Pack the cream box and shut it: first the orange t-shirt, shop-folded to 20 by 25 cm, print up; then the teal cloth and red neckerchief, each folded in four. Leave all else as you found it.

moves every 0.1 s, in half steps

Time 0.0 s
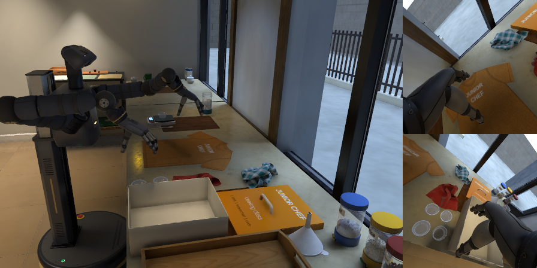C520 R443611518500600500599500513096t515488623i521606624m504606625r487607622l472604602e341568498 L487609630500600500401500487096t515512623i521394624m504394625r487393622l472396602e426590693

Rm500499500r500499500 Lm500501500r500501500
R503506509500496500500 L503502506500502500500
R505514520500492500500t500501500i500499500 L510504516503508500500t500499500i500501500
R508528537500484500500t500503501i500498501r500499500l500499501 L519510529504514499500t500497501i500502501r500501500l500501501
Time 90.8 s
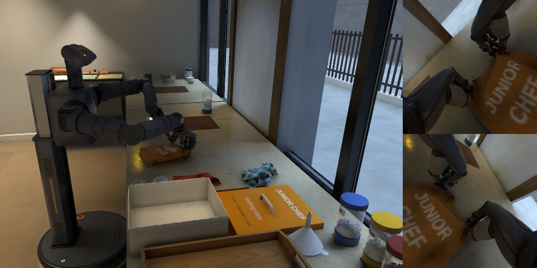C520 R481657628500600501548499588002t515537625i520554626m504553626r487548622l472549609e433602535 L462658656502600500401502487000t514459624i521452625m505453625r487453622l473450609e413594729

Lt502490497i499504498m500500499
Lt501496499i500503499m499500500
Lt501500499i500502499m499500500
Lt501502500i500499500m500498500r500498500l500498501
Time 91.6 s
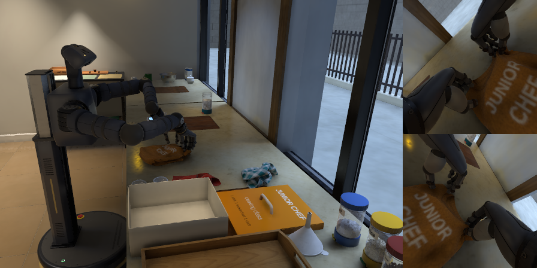C520 R481657628500600501548499588002t515537625i520554626m504553626r487548622l472549609e433602535 L462658656502600500401502487031t515477625i522431627m503431627r487429623l471429611e413594729

Lt500509499i499489498m501490498r500491499l502489498
Li499495499m500495499
L500500500
hold
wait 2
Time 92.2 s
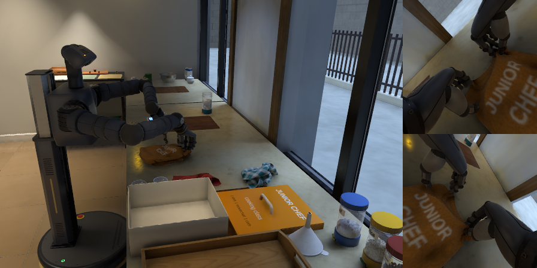C520 R481657628500600501548499588002t515537625i520554626m504553626r487548622l472549609e433602535 L462658656502600500401502487050t515486624i521420625m504421625r487420622l472419609e413594729

hold
L500504500
L500506500
L497510500499498501500
L496512501
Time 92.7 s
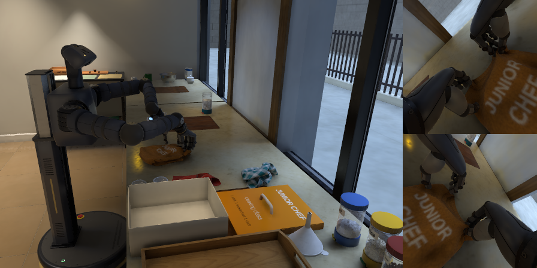C520 R481657628500600501548499588002t515537625i520554626m504553626r487548622l472549609e433602535 L462659656502600500401502487050t515486624i521420625m504421625r487420622l472419609e413595729

L496516501500498503500
L497516500
L497516500501498501500
L497514500500496500500
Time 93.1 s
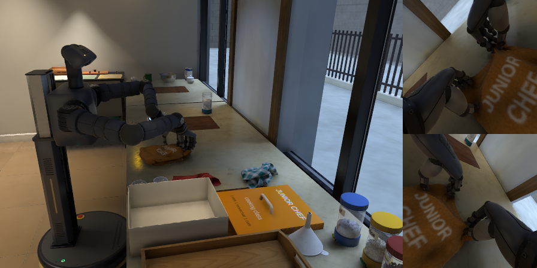C520 R481657628500600501548499588002t515537625i520554626m504553626r487548622l472549609e433602535 L461663656500600500401500485050t515486624i521420625m504421625r487420622l472419609e414597729

L497512500499498501500
L499508501
L499504501
hold
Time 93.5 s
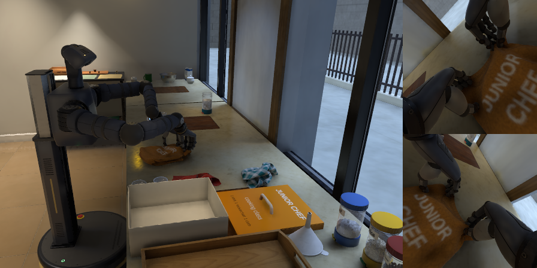C520 R481657628500600501548499588002t515537625i520554626m504553626r487548622l472549609e433602535 L460664656499600499401499484050t515486624i521420625m504421625r487420622l472419609e413598729

Lt500499501
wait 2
L500504500
L500508500500498500500
L500510500
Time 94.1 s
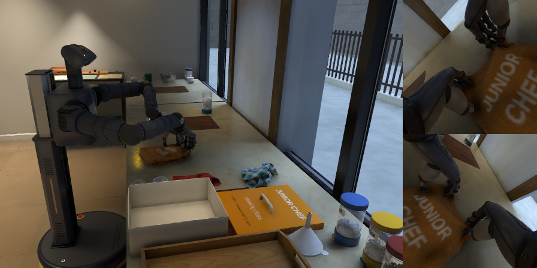C520 R481657628501600501548499588002t515537625i520554626m504553626r487548622l472549609e433602535 L460665656499600499401499483050t515485625i521420625m504421625r487420622l472419609e414598729

L500510500
hold
hold
Lt501500499
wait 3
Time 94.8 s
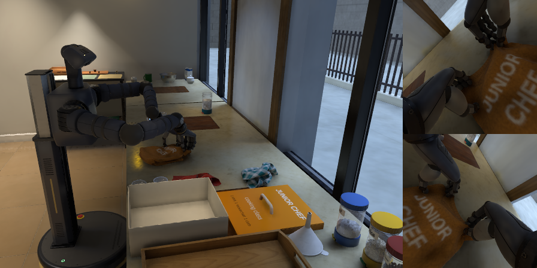C520 R481657628501600501548499588002t515537625i520554626m504553626r487548622l472549609e433602535 L460665656499600499401499483050t515486624i521420625m504421625r487420622l472419609e414599728

L499508501
Lt501496501i500504500m500504501r500505500l500504500
L499510501t501495501i500505500l500505500
Li500505500m500505500r500505500l500505500
Lt500495500i500505500m500506500r500506500l500505500
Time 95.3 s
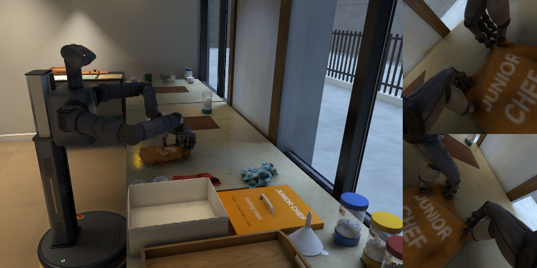C520 R481657628501600501548499588002t515537625i520554626m504553626r487548622l472549609e433602535 L460665656499600499401499483044t515484624i521425626m504426625r487425622l472424609e414599728

L501510501i500505500m500506500r500506500l500505500
Lt500495500i500505500m500505500r500506500l500505500
Li500506500m500506500r500506500l500505500
Lt501494500i500506500m500506500r500506500l500505500
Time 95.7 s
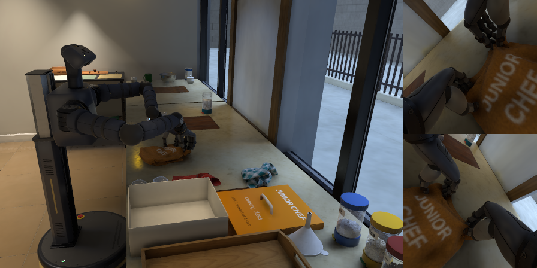C520 R481657628501600501548499588002t515537625i520554626m504553626r487548622l472549609e433602535 L460665656499600499401498483037t514484625i521432626m504433626r487433622l472430609e414599728

Li500506500m500506500r500506500l500505500
Lt501493500i500506500m500506500r500506500l500505500
Lt501498500i500506500m500506500r500506500l500505500
Li500506500m500506500r500506500l500505500
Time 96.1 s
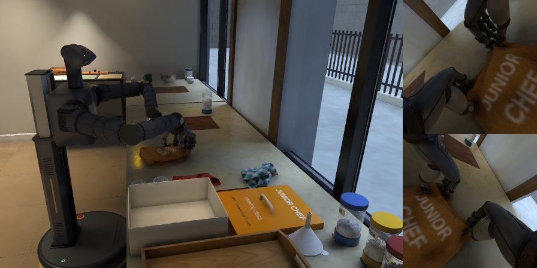C520 R481657628501600501548499588002t515537625i520554626m504553626r487548622l472549609e433602535 L460665656499600499401499483029t514483625i521438626m504440626r487440622l472436609e414599728

Li500506500m500506500r500506500l500505500
Li500507500m500506500r500506499l500505500
Li500507500m500506500r500506499l500505500
Li500507499m500507499r500506500l500505500
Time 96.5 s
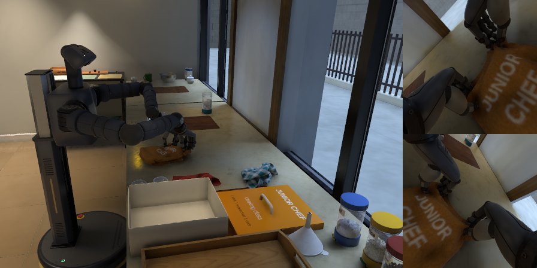C520 R481657628501600501548499588002t515537625i520554626m504553626r487548622l472549609e433602535 L460665656499600499401499483024t514484625i521445626m504445626r487447621l472441609e414599728

Li500508499m500507499r500505500l500505500
Lt501493500i500505499m500502499r500505500l501507500
Lt501487499i500504499m500502499l501507500
Lt501481497i500507497m501503498
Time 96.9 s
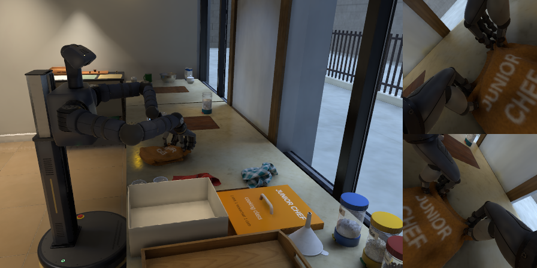C520 R481657628501600501548499588002t515537625i520554626m504553626r487548622l472549609e433602535 L460665656499600499401499483015t515481625i521451625m504450625r487453622l472450609e414599728

Lt502478496i499509497m501505498
Lt502482496i499508497m501505498
Lt502485497i499507497m500505499
L499512501i499508497m500505499
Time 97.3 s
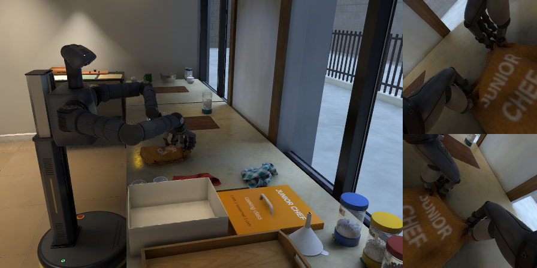C520 R481657628501600501548499588002t515537625i520554626m504553626r487548622l472549609e433602535 L460665656499600499401499483004t515472624i521453624m504453625r487453622l473451609e414599728

Lt501485497
hold
hold
L500512503t502484496
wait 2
L501504501
hold
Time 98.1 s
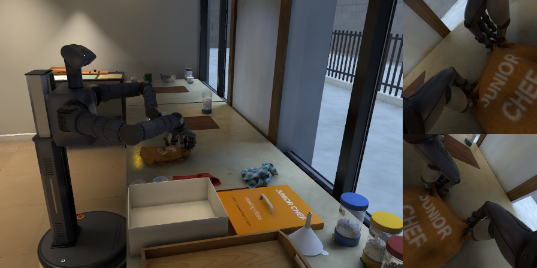C520 R481657628501600501548499588002t515537625i520554626m504553626r487548622l472549609e433602535 L460665656499600499401499483003t515472624i520453625m504453625r487453622l473451609e414599728

L501502501
L499494501
L499486501
L499478501
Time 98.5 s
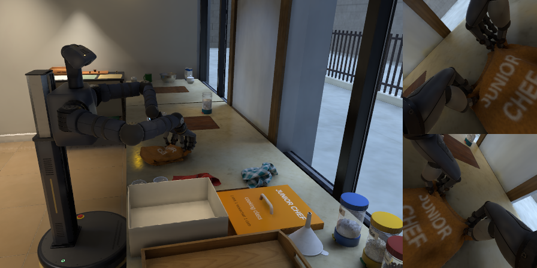C520 R481657628500600501548499588002t515537625i520554626m504553626r487548622l472549609e433602535 L460664656499600499401499483003t515471624i520453625m504453626r487453622l473451609e414598729

L500470500
L500468500
L500480500
hold
